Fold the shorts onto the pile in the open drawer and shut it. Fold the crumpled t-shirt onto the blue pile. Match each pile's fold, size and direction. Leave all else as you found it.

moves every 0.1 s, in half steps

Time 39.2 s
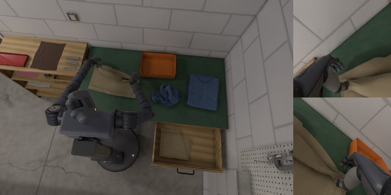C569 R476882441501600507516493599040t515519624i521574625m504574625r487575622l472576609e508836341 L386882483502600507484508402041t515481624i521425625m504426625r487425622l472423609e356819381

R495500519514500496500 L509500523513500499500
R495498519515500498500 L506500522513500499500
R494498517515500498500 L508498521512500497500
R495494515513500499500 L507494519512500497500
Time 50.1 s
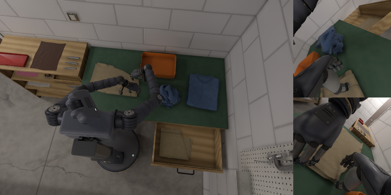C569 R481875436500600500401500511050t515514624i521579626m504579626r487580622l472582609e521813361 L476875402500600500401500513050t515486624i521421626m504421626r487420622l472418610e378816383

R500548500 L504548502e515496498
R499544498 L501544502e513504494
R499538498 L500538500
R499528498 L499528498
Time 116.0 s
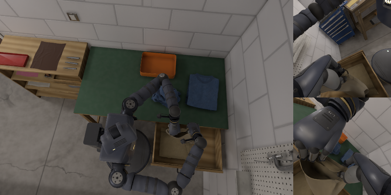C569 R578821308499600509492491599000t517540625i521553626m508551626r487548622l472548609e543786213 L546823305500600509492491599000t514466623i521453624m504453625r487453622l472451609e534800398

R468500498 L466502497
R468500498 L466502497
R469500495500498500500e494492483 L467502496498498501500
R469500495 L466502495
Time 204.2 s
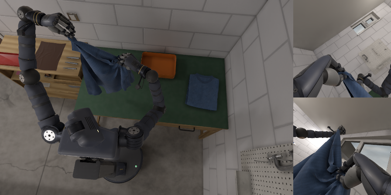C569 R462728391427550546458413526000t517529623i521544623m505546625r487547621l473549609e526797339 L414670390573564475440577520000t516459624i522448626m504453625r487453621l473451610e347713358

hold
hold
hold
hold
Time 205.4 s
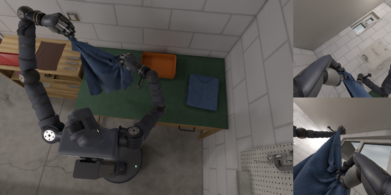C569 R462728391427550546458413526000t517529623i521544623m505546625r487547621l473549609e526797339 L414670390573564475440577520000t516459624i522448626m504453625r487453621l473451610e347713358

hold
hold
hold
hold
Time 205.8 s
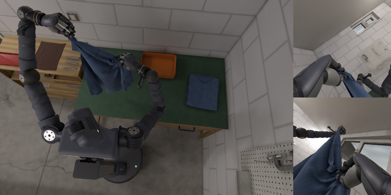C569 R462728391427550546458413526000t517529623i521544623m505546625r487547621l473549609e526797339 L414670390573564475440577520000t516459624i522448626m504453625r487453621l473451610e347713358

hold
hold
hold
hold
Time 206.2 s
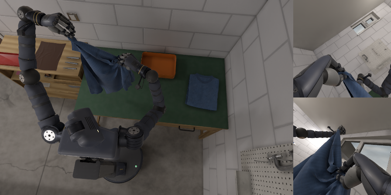C569 R462728391427550546458413526000t517529623i521544623m505546625r487547621l473549609e526797339 L414670390573564475440577520000t516459624i522448626m504453625r487453621l473451610e347713358

hold
hold
hold
Rt503540481
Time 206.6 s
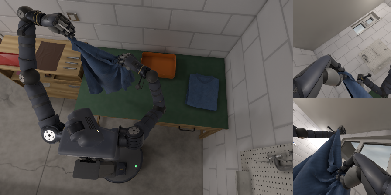C569 R462728391427550546458413526000t517529623i521544623m505546625r487547621l473549609e526797339 L414670390573564475440577520000t516459624i522448626m504453625r487453621l473451610e347713358

R497502499499500498500t502534485i498487493m500494496r499504501l498504501
R495504499497500495500t500512497i500512502m499515501r499517503l496517503
R492506498496500493500t498483501i501537503m500537501r498532502l499531502
R488510500494500490500t498472501i501538502m499540500r500536500l501534499
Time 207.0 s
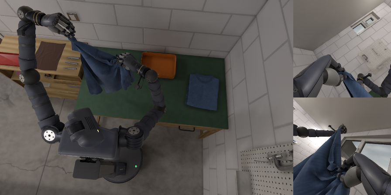C569 R461729391428553545455415528010t517533622i521556626m503561626r486563624l469565612e527796339 L414670390573564475440577520000t516459624i522448626m504453625r487453621l473451610e347713358

R485512498493500488500t498465501i499530500m501530499r501525498l503524497
R483512499490500487500t499483500i499517498r502513498l502512497
R483512499492500486500t500496500m501504500r501505499l501506498
R483514499492502486500i500504500
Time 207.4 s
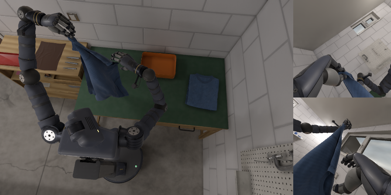C569 R458732391434563541447422533072t515503624i521588625m504590625r487589622l472589609e528792341 L414670390573564475439577520000t516459624i522448626m504453625r487453621l473451610e347713358

R485512498493502488500m500499500
R487510498494500490500
R490508499495500491500
R495506499495500496500
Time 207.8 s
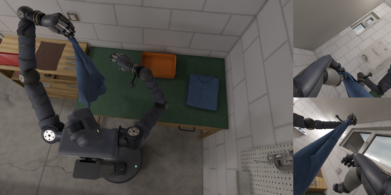C569 R455735390440570538441429537070t515504624i521589626m504589625r487589622l472591608e529789343 L414670390573564475440577520000t516459624i522448626m504453625r487453621l473451610e347713358

R503504498497502502500
R512502497494504506500
R523504496490506511500
R531508493489508516500
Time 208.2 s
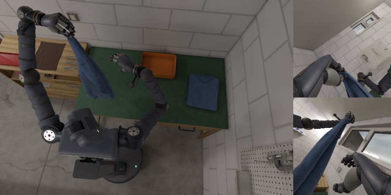C569 R458736390438569536445428543070t515504624i521589626m504589625r487589622l472591608e530790341 L413670390573564475440577520000t516459624i522448626m504453625r487453621l473451610e347713358

R537512492486510520500
R541516491483510522500
R541520491483510522500
R539522491482512520500
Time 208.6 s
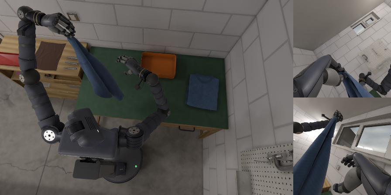C569 R465738388431564534459426554070t515504624i521589626m504589625r487589622l472591608e533798332 L414670390573564475440577520000t516459624i522448626m504453625r487453621l473451610e347713358

R534522491482512520500
R534524491483510522500e497538460
R533526492483510522500
R529528490483512522500
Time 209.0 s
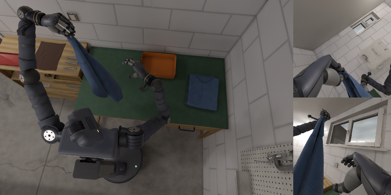C569 R473743386424556532476429566070t515504624i521589626m504589625r487589622l472591608e533806323 L414670390573564475440577520000t516459624i522448626m504453625r487453621l473451610e347713358

R526530489483512522500 L500500500
R524530490483512522500
R523532491482510520500
R520534490482510520500
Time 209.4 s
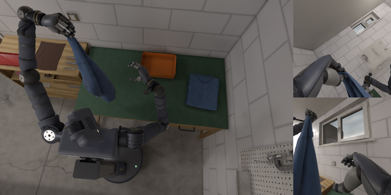C569 R479750384417546532496438578070t515504624i521589626m504589625r487589622l472591608e532814312 L414670390573564475440577520000t516459624i522448626m504453625r487453621l473451610e347713358

R520540490483512522500
R521542488483512522500
R521544488483512522500
R518546487483510522500
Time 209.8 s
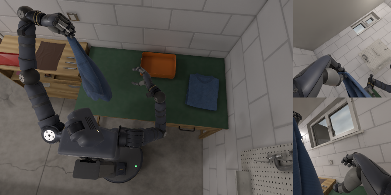C569 R484759382413535535514449585070t515504624i521589626m504589625r487589622l472591608e526822300 L414670390573564475440577520000t516459624i522448626m504453625r487453621l473451610e347713358

R518552487482510520500e460532445
R518554487482512520500e456530442
R515556486483512522500
R513558487483510522500
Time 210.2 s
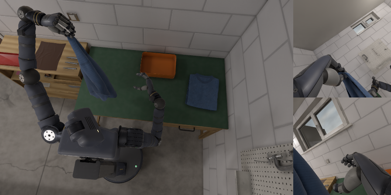C569 R488771379411526539529465589070t515504624i521589626m504589625r487589622l472591608e517829287 L414670390573564475439577520000t516459624i522448626m504453625r487453621l473451610e347713358

R512562486483510522500
R512564486483512522500
R510564485482512520500
R508566486482510520500e463502438
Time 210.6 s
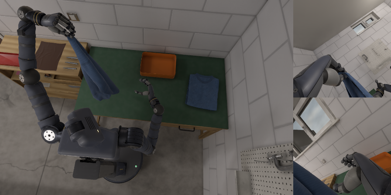C569 R490783377411517543540481590070t515504624i521589626m504589625r487589622l472591608e506832273 L414670390573564475439577520000t516459624i522448626m504453625r487453621l473451610e347713358

R504562488484510519500e482494436
R503554489487510517500e496488439
R504542491491506512500e503488454
R503528493493504509500e503492470
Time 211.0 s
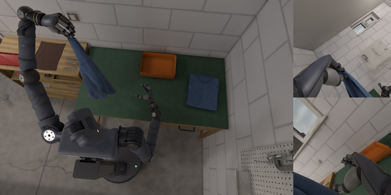C569 R491795374413510548548497588070t515504624i521589626m504589625r487589622l472591608e504830260 L414670390573564475440577520000t516459624i522448626m504453625r487453621l473451610e347713358

R501514497e503496486
R499504498498500501500
hold
hold
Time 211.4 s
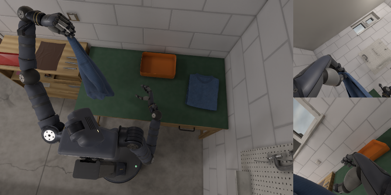C569 R491798374413508549549500587070t515504624i521589626m504589625r487589622l472591608e505830258 L414670390573564475440577520000t516459624i522448626m504453625r487453621l473451610e347713358

hold
hold
hold
hold
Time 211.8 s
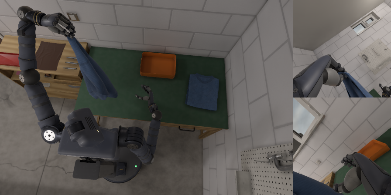C569 R491798373413509549549500587070t515504624i521589626m504589625r487589622l472591608e505830258 L414670390573564475439577520000t516459624i522448626m504453625r487453621l473451610e347713358

hold
hold
R500500500
hold
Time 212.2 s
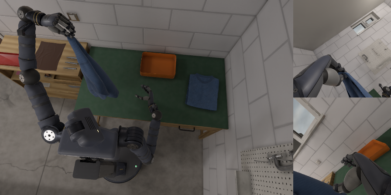C569 R491798374413509549549500587070t515504624i521589626m504589625r487589622l472591608e505830258 L414670390573564475440577520000t516459624i522448626m504453625r487453621l473451610e347713358

hold
hold
hold
hold
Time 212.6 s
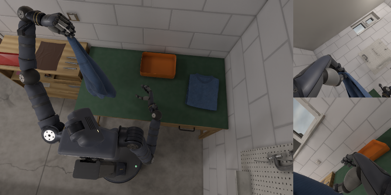C569 R491798374413509549549500587070t515504624i521589626m504589625r487589622l472591608e505830258 L414670390573564475440577520000t516459624i522448626m504453625r487453621l473451610e347713358

hold
hold
hold
hold
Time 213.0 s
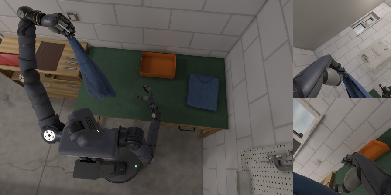C569 R491798374413509549549500587070t515504624i521589626m504589625r487589622l472591608e505830258 L414670390573564475440577520000t516459624i522448626m504453625r487453621l473451610e347713358

hold
hold
hold
hold
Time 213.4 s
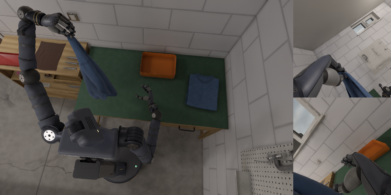C569 R491798374413509549549500587070t515504624i521589626m504589625r487589622l472591608e505830258 L414670390573564475440577520000t516459624i522448626m504453625r487453621l473451610e347713358

hold
hold
hold
hold
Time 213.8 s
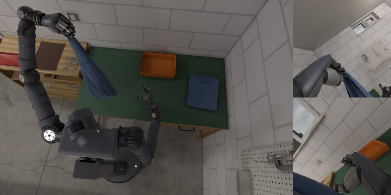C569 R491798374413509549549500587070t515504624i521589626m504589625r487589622l472591608e505830258 L414670390573564475440577520000t516459624i522448626m504453625r487453621l473451610e347713358

hold
hold
hold
hold
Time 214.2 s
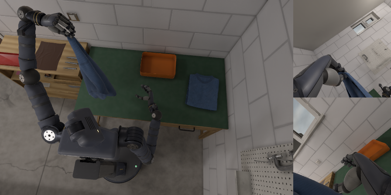C569 R491798374413509549549500587070t515504624i521589626m504589625r487589622l472591608e505830258 L414670390573564475440577520000t516459624i522448626m504453625r487453621l473451610e347713358

hold
hold
hold
hold
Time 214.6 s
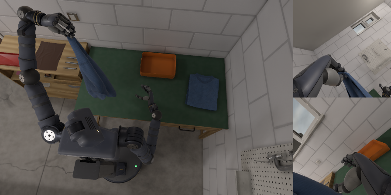C569 R491798374413509549549500587070t515504624i521589626m504589625r487589622l472591608e505830258 L414670390573564475440577520000t516459624i522448626m504453625r487453621l473451610e347713358

hold
hold
hold
hold
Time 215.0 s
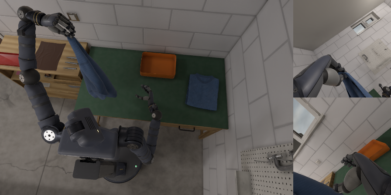C569 R491798374413509549549500587070t515504624i521589626m504589625r487589622l472591608e505830258 L414670390573564475440577520000t516459624i522448626m504453625r487453621l473451610e347713358

hold
hold
L500498500504502500500
L502498499508502498500
L503500498513504494500
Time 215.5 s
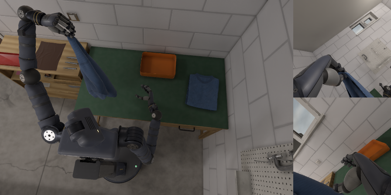C569 R491798374413509549549500587070t515504624i521589626m504589625r487589622l472591608e505830258 L414670390573564476440577523000t516459624i522448626m504453625r487453621l473451610e348713358

L502500499517504494500
L502500499521506492500
L503498498524506493500
L504500500524506493500
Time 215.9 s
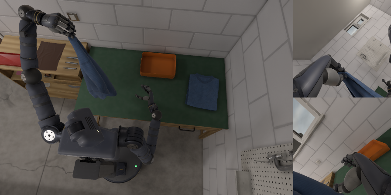C569 R491798374413509549549500587070t515504624i521589626m504589625r487589622l472591608e505830258 L415670390576563484446575539000t516459624i522448626m504453625r487453621l473451610e349713359

L505500497525506492500
L505500497524506490500
L503500498524506490500
L503500501524506493500
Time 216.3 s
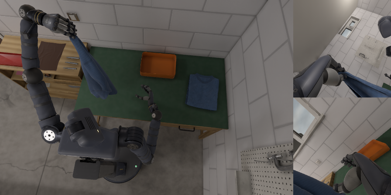C569 R491798374413509549549500587070t515504624i521589626m504589625r487589622l472591608e505830258 L416670390579560491453570553000t516459624i522448626m504453625r487453621l473451610e351713359

L503500501524508493500
L506500499525508492500
L506500499525506492500
L503500498524506490500
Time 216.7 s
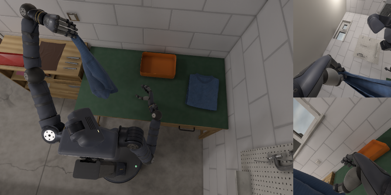C569 R491798374413509549549500587070t515504624i521589626m504589625r487589622l472591608e505830258 L417670391583556499461560570000t516459624i522448626m504453625r487453621l473451610e354712359

L501500497524506490500
L502500499524506493500
L504500500524506493500
L506502499525506492500
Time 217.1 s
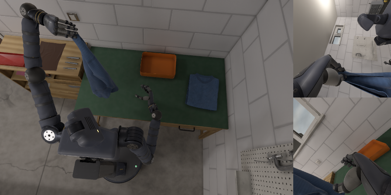C569 R491798374413509549549500587070t515504624i521589626m504589625r487589622l472591608e505830258 L418670391587550505468548582000t516459624i522448626m504453625r487453621l473451610e355711360

L506502499525506492500
L504500500523508491500
L503500501524508490500
L504502500525506492500
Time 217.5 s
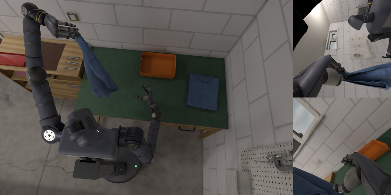C569 R491798374413509549549500587070t515504624i521589626m504589625r487589622l472591608e505830258 L419670391590543508475536590000t516459624i522448626m504453625r487453621l473451610e357711360

L504502500524506493500
L503500498524506493500
L503500498525506492500
L504500500525506492500
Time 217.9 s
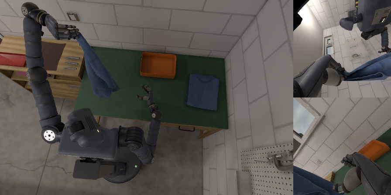C569 R491798374413509549549500587070t515504624i521589626m504589625r487589622l472591608e505830258 L420670391593535512481517597000t516459624i522448626m504453625r487453621l473451610e357711360

L503502501523506491500
L503500501521506492500
L503500501519504493500
L503500498516504495500
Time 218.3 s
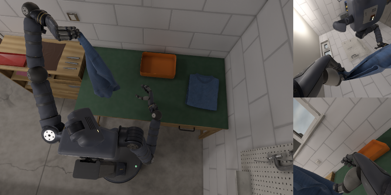C569 R491798374413509549549500587070t515504624i521589626m504589625r487589622l472591608e505830258 L421670392595527513486503599000t516459624i522448626m504453625r487453621l473451610e358711360

L502500499510502497500
hold
L500500500502500499500
hold
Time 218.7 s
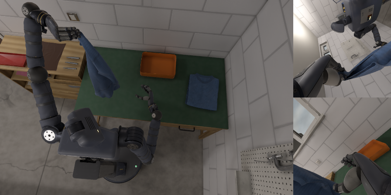C569 R491798374413509549549500587070t515504624i521589626m504589625r487589622l472591608e505830258 L421670392596526513486500599000t516459624i522448626m504453625r487453621l473451610e358711360

hold
hold
hold
hold
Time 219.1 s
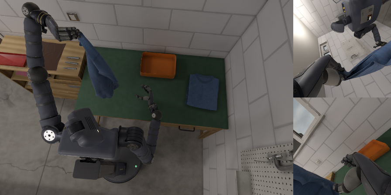C569 R491798374413509549549500587070t515504624i521589626m504589625r487589622l472591608e505830258 L421670392596526513486500599000t516459624i522448626m504453625r487453621l473451610e358711360

hold
hold
hold
hold
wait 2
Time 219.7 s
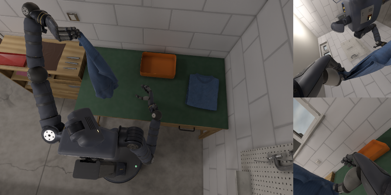C569 R491798374413509549549500587070t515504624i521589626m504589625r487589622l472591608e505830258 L421670392596526513486500599000t516459624i522448626m504453625r487453621l473451610e358711360

hold
hold
hold
hold
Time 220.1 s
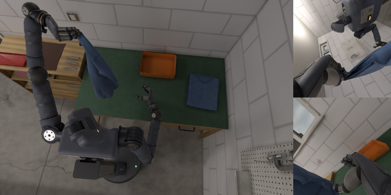C569 R491798374413509549549500587070t515504624i521589626m504589625r487589622l472591608e505830258 L421670392596526513486500599000t516459624i522448626m504453625r487453621l473451610e358711360

hold
hold
hold
hold
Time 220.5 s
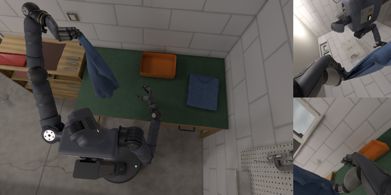C569 R491798374413509549549500587070t515504624i521589626m504589625r487589622l472591608e505830258 L421670392596526513486500599000t516459624i522448626m504453625r487453621l473451610e358711360

hold
hold
hold
hold
hold
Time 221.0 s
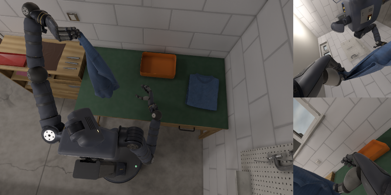C569 R491798374413509549549500587070t515504624i521589626m504589625r487589622l472591608e505830258 L421670392596526513486500599000t516459624i522448626m504453625r487453621l473451610e358711360

L499500498500496500500
L498500501500490500500
L497500502500484500500
L498500504500478500500
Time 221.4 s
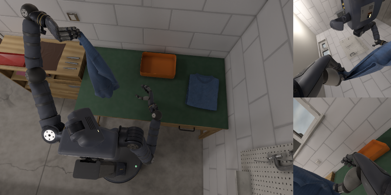C569 R491798374413509549549500587070t515504624i521589626m504589625r487589622l472591608e505830258 L421670392594526520479500598000t516459624i522448626m504453625r487453621l473451610e354713360

L498500504500474500500
L498498504502472499500
L499498505502470499500
L499498505500468500500
